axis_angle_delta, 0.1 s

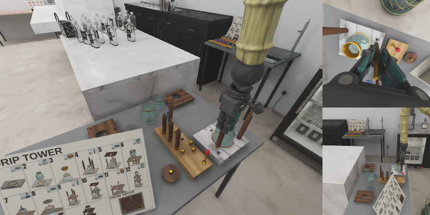R 465 -394 958, 0 -1 -100, 45 89 -1, 18. Camera 480 78 1382, 39 -67 -64, -87 -50 0

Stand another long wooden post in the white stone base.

position: -0.3 -0.1 -0.5; gripper: 0.0
